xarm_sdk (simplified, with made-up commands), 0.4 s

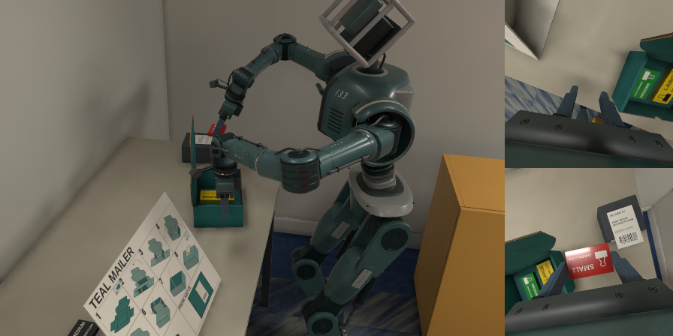R 461 -274 190, 40 -10 -91, -23 -97 1, 78. L 455 170 137, 0 -1 -100, -2 -100 1, 40. Base. Camera 502 1428 986, -9 -87 -49, -100 8 3
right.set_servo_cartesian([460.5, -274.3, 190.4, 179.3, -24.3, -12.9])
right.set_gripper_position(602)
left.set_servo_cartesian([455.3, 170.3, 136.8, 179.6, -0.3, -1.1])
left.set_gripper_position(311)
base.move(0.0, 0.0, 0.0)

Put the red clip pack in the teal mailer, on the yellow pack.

right.set_servo_cartesian([449.0, -211.9, 135.0, 179.3, -23.9, -3.1])
right.set_gripper_position(541)
left.set_servo_cartesian([455.2, 170.3, 136.8, 179.7, -0.3, -1.1])
